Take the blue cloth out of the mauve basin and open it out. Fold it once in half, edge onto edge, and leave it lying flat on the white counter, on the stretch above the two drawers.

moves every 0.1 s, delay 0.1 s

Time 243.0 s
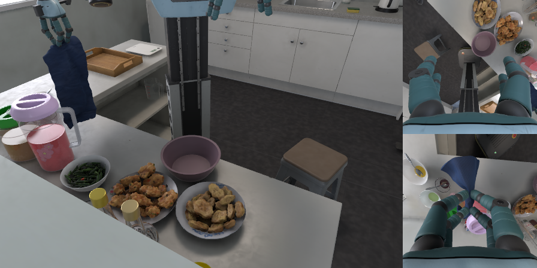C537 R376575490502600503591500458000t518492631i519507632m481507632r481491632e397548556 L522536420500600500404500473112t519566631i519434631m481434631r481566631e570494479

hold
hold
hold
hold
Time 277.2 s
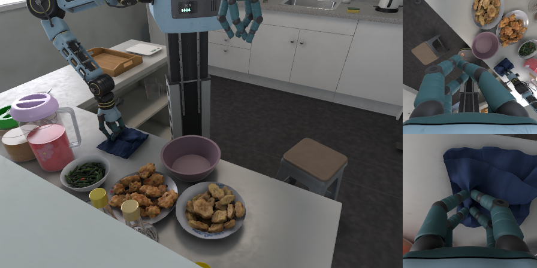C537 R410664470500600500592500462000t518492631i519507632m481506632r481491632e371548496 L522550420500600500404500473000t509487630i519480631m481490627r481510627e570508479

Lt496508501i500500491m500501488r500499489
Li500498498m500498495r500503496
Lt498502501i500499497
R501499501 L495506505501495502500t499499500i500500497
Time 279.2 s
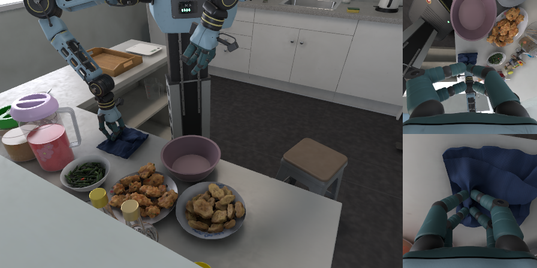C537 R410664470500600500592500462000t518492631i519507632m481506632r481491632e372546491 L493582439465594505464491407000t501500632i519487606m481487605r481512606e577521477

L478525517505479508500
L479525517505479508500
L479525517504479508500
R501500501 L479525517504479508500
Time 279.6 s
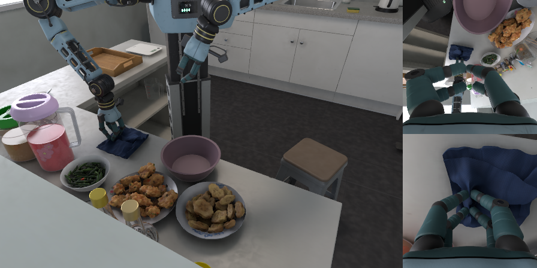C537 R410664470500600500592500462000t518492631i519507632m481506632r481491632e372546491 L485591444456590500490495401000t501500632i519487606m481487605r481512606e576523476

L478526517505479508500e484497495
L478526517505478507500e479495494
L478526517505478507500e476493494
L478525517505479507500e476497494
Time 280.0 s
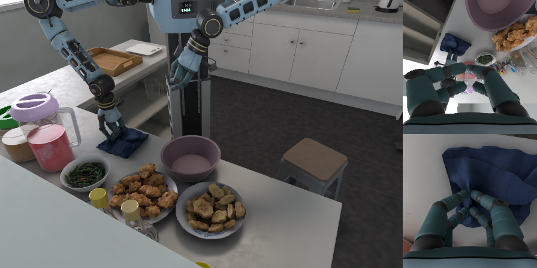C537 R410664470500600500592500462000t518492631i519507632m481506632r481491632e372546491 L477600449449586492516501401000t501500632i519487606m481487605r481512606e572523474

L479525518505479508500e477510493
L479526517504481507500e485524493
R501500502 L479528517504483507500e489540493
L480530515502487505500e490547496
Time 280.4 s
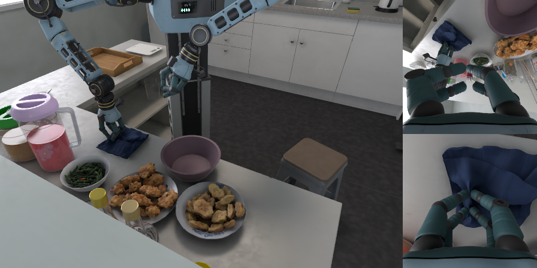C537 R410664470500600500592500462000t518492631i519507632m481506632r481491632e372546491 L468610455445582484540509409000t501500632i519487606m481487605r481512606e564525472

R500501501 L481532513501492503500e492555499
R500501501 L482535512500496502500e489553502
R500502501 L482536512500498501500e489554506
L483537512e488550509
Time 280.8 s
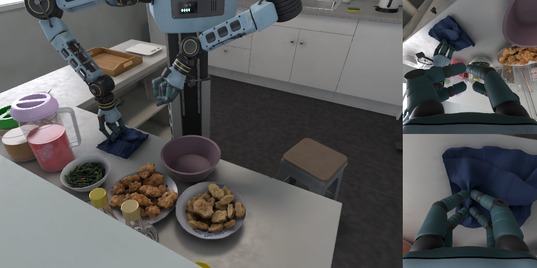C537 R410664470500600500592500462000t518492631i519507632m481506632r481491632e372547492 L461621459443580479549513414000t501500632i519487606m481487605r481512606e561543471

R501502501 L483537512e485547511
L483538512e484545514
R500501501 L483538512e482540515
R500501501 L483537512e482540518
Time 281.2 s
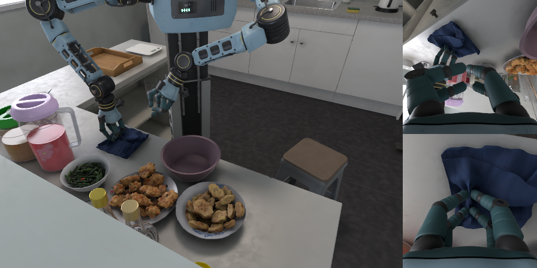C537 R410665470500600500592500462000t518492631i519507632m481506632r481491632e371549493 L454634463443580479550513414000t501500632i519487606m481487605r481512606e556560475

R500502501 L484537511e482538520
L483537511e480535522
R501502502 L484537511e479534524
L488528509e484526521
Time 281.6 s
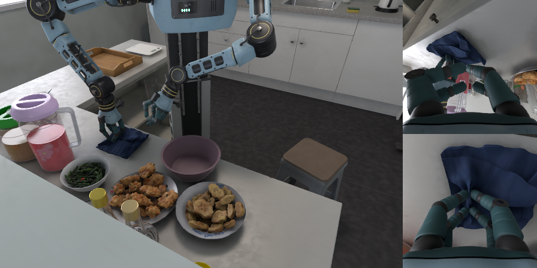C537 R410666470500600500592500462000t518492631i519507632m481506632r481491632e371549494 L448648467443580479550513414000t501500632i519487606m481487605r481512606e549573481

L494516506
hold
Rr500539470
hold
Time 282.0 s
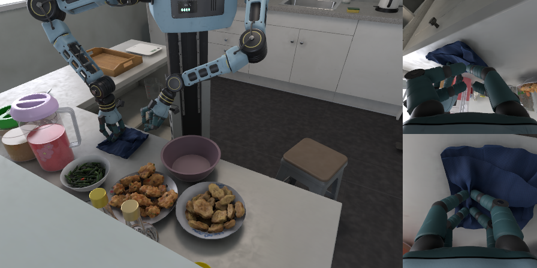C537 R410666470500600500592500462000t518492631i519507632m481506632r481491632e372550495 L445655469443580479550513414000t501500632i519487606m481487605r481512606e545580487

hold
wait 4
L498506501502500502500
L494512501503499505500
L492516501504499506500
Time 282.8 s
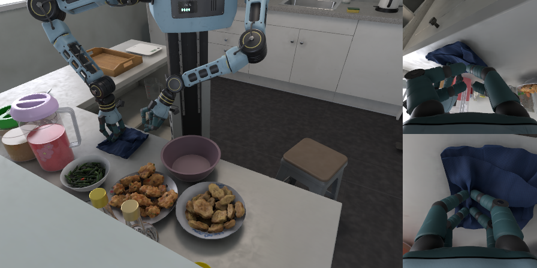C537 R410666470500600500592500462000t518492631i519507632m481506632r481491632e371550495 L444656469442579480550515415000t501500632i519487606m481487605r481512606e545580487

L492515501503499506500
L495513500502500504500e494510510
L498512501
L500511501
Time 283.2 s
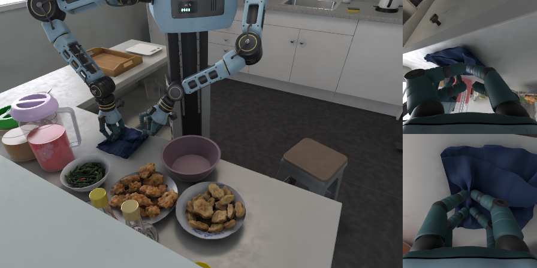C537 R410666470500600500592500462000t518492631i519507632m481506632r481491632e371550494 L441662469438576482549521416000t501500632i519487606m481487605r481512606e543583490

L501510500
L504507500
L506505500
L509503500
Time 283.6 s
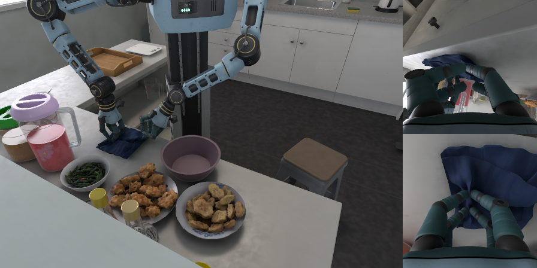C537 R410666470500600500592500462000t518492631i519507632m481506632r481491632e371550494 L442665469437576482549521416000t501500632i519487606m481487605r481512606e541585492

L510501500
L511500500
L511500500
L511501501
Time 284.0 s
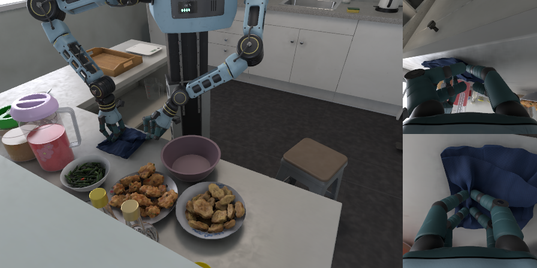C537 R410666470500600500592500462000t518492631i519507632m481506632r481491632e371550494 L445666468437576482549521416000t501500632i519487606m481487605r481512606e544586492

L511501502
L512501502
L511500502
L511501501
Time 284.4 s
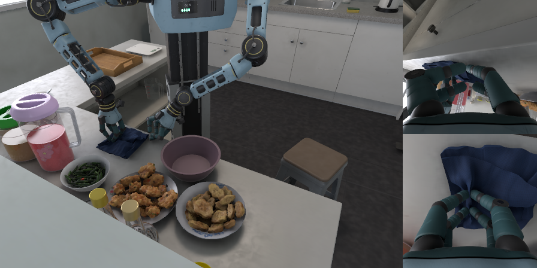C537 R410666470500600500592500462000t518492631i519507632m481506632r481491632e371550494 L449666469437576482549521416000t501500632i519487606m481487605r481512606e548586492

L510501501
L508501501
L504500501t500499500
hold
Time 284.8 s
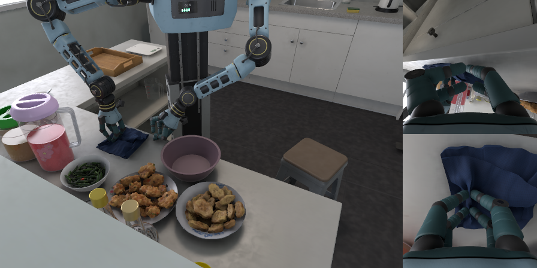C537 R410666470500600500592500462000t518492631i519507632m481506632r481491632e371550494 L452666469437576482549521416000t501499632i519487606m481487605r481512606e552586492

hold
L500493501e502496496
L500486502499502500500t500501501e505494494
L499483502496504500500e506493493
L499485504493508499500
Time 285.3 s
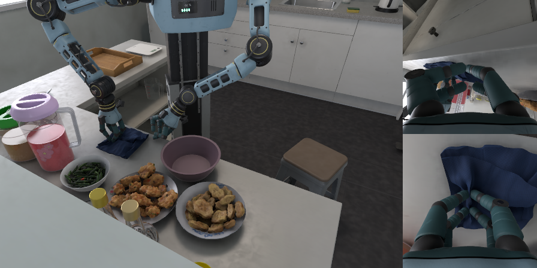C537 R410666470500600500592500462000t518492631i519507632m481506632r481491632e371550494 L452664469437576482549521415000t501499632i519487606m481487605r481512606e553586492

L498488505490511499500
L497489506487514499500t500500499
L496491506486515499500
L496491507485516498500
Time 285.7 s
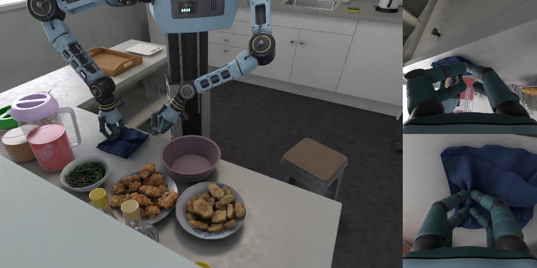C537 R410666470500600500592500462000t518492631i519507632m481506632r481491632e371549494 L452660470436575482539511408000t501500633i519487606m481487605r481512606e554583489

L497492507485516498500
L497492507485516498500e501497498
L497492506486516499500e502500501
L497492506487515499500e502501502
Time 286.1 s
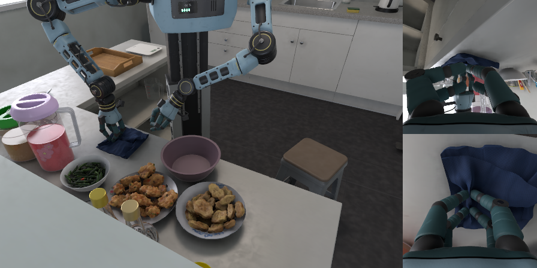C537 R410666470500600500592500462000t518492631i519507632m481506632r481491632e371550494 L450657472434573481520492402000t502500632i519487606m481487605r481512606e554582488

L497494504490510499500
hold
hold
hold
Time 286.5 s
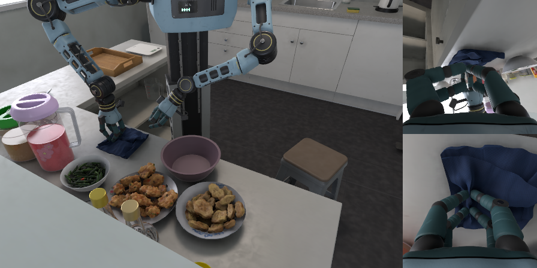C537 R410666470500600500592500462000t518492631i519507632m481506632r481491632e372550495 L449655474433571481506480402000t502500632i519487606m481487605r481512606e555582489

R500501501
Re500499495 L501499501
Re500497490
Re501494483 Le503505495
Re503490474 Le503507494
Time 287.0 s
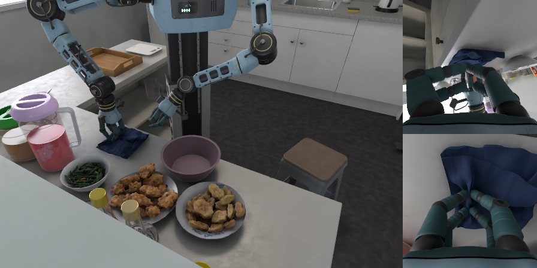C537 R410666470500600500592500462000t518492631i519507632m481506632r481491632e372549493 L449654474433571481506479402000t502500632i519487606m481487605r481512606e555583488

Re508486464 Le504509493
R501500501e512485460 Le505512493
Re515487463 Le505513492
Re515490471 Le505513492
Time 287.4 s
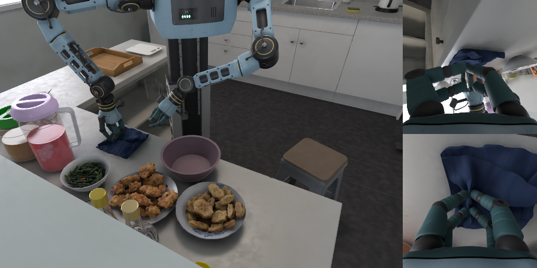C537 R410666470500600499592500462000t518492631i519507632m481506632r481491632e374545482 L449655474433571481506480402000t502500632i519487606m481487605r481512606e557586486

R500501502e514492478 Le505513492
Re512494484 Le504513493
Re511495489 Le504512493
Re510497492 Le503511494
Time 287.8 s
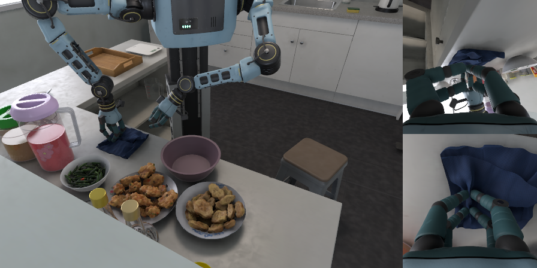C537 R410666470500600499592500462000t518492631i519507632m481506632r481491632e379541473 L449654474433571481506479402000t502500632i519487606m481487605r481512606e559591483

Re508498495 L500500501e502509495
Re506499496 Le501507496
R500502502
hold
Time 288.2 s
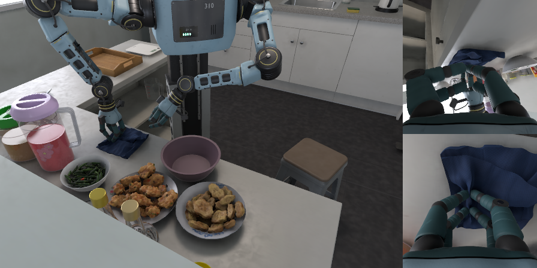C537 R410666470500600499592500462000t518492631i519507632m481506632r481491632e382540471 L449654474433571481506480402000t502500632i519487606m481487605r481512606e560594482

hold
Lt501501501i500502501
Lt511509502i500505503
hold
Lt510514504i500505502
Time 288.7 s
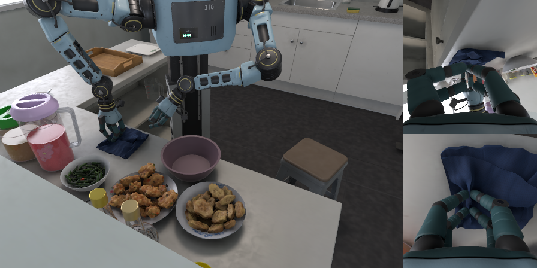C537 R410666470500600500592500462000t518492631i519507632m481506632r481491632e382540471 L449654474433571481506480402000t504501633i519488607m481487605r481512606e560594481

Lt509530506i500505502
Lt507530504i500505502
Lt505530501i500506502
Lt502527497i500506502
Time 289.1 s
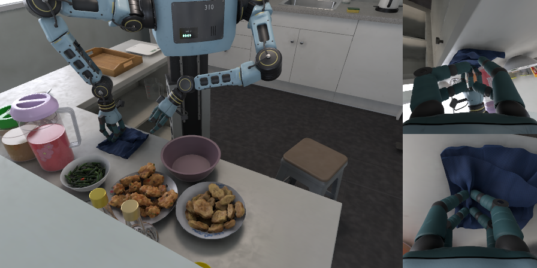C537 R410666470500600500592500462000t518492631i519507632m481506632r481491632e382540471 L449654474433571481506480402019t516529639i519494610m481487605r481512606e560594481

Lt501526495i500506501
Lt500523493i500506501
Lt500518493i500504502
Lt500516492i500501503
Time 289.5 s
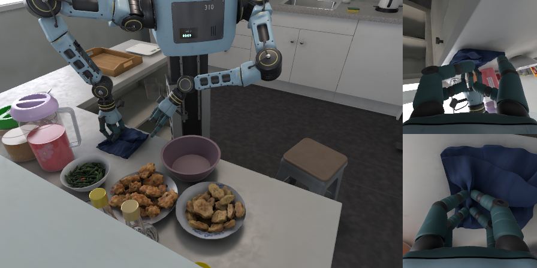C537 R410666470500600500592500462000t518492631i519507632m481506632r481491632e382540471 L449654474433571481506480402043t519560635i519501611m481487605r481512606e560594481

Lt500514492i500499504
Lt500510494i500498504
Li500506501
Li500490507
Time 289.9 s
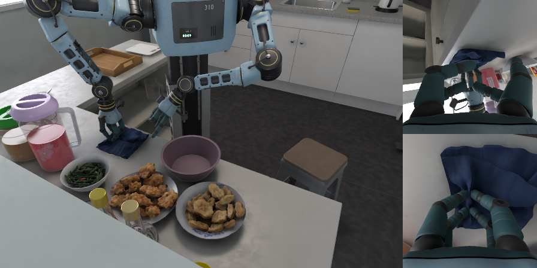C537 R410666470500600500592500462000t518492631i519507632m481506632r481491632e382540471 L449654474433571481506480402060t518578626i519501615m481487605r481512606e560594481

Li500487507
Li500487507
Li500486506
Li500486505
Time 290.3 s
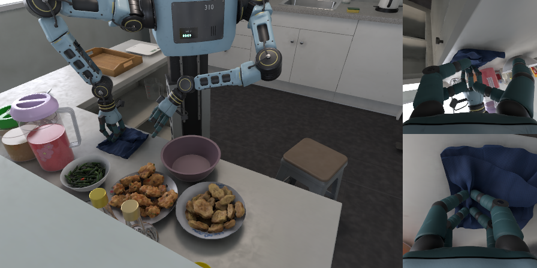C537 R410666470500600500592500462000t518492631i519507632m481506632r481491632e382540471 L449654474433571481506480402071t518579625i519492622m481487605r481512606e560594481

Li500486505
Li500485504
Li500485503
Li500486502
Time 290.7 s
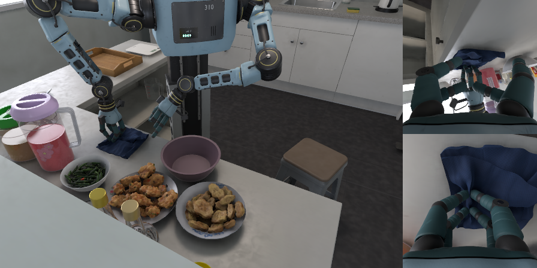C537 R410666470500600500592500462000t518492631i519507632m481506632r481491632e382540471 L449654474433571481506480402085t518579625i519478628m481487605r481512606e560594481

Li500489502
Li500492502
Li500494502
Li500496501
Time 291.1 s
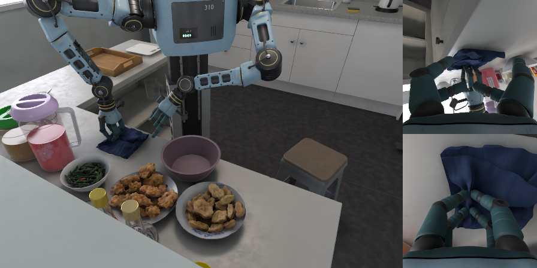C537 R410666470500600500592500462000t518492631i519507632m481506632r481491632e382540471 L449654474433571481506480402099t518579625i519464630m481487605r481512606e560594481

L499500500
L493502496
L486503491
L480504488
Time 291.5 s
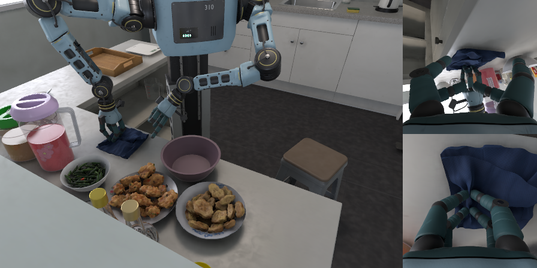C537 R410666470500600499592500462000t518492631i519507632m481506632r481491632e382540471 L448655473432571481506480402103t518579625i519460631m481487605r481512606e559595481

L479504486
L481505487
L485506488
L489507489
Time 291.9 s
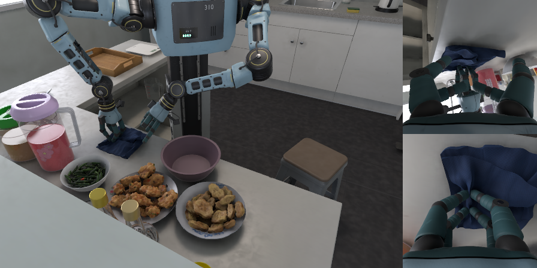C537 R410666470500600500592500462000t518492631i519507632m481506632r481491632e382540471 L440657468433571481506480402103t518579625i519460631m481487605r481512606e551594481

L492508489
L494507489e488495497
L494505489e488494496
L494502489e489494496
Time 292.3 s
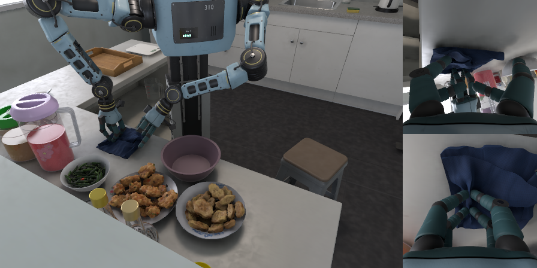C537 R410666470500600499592500462000t518492631i519507632m481506632r481491632e382540471 L437660464432571481506480402103t518579625i519460631m481487605r481512606e546594481

L494500489e490495498
L494499489e491497500
L494499489e491498501
L494499489e492500502
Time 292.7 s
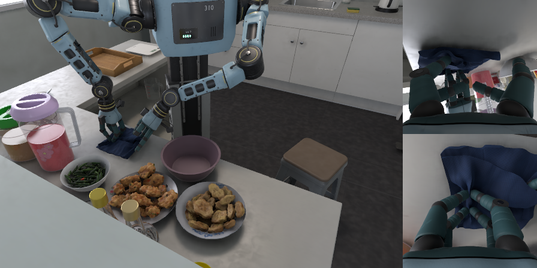C537 R410666470500600500592500462000t518492631i519507632m481506632r481491632e382540471 L435660459433571481506480402103t518579625i519460631m481487605r481512606e543592480

L494499489e492501502
L494499489e491502503
L495500490e492502503
L497500493e494501502
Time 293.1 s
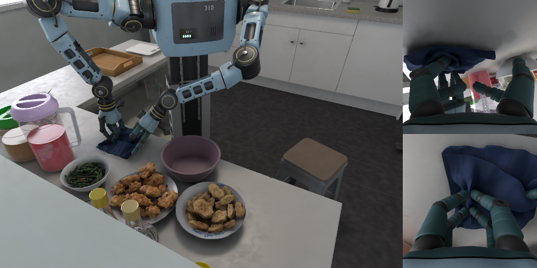C537 R410666470500600500592500462000t518492631i519507632m481506632r481491632e382540471 L433660455433571481506480402103t518579625i519460631m481487605r481512606e540592480

Le497501501
L500499500
hold
hold
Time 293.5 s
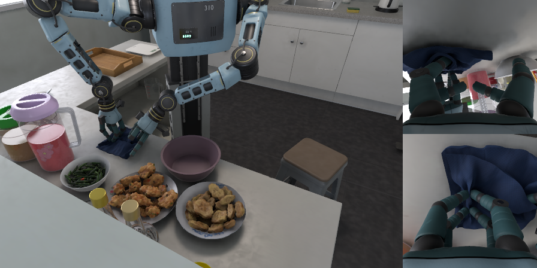C537 R410666470500600500592500462000t518492631i519507632m481506632r481491632e382540471 L432660454432571481506480402103t518579625i519460631m481487605r481512606e538592481

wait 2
L504500499
L507501498
L509501497
L510501498
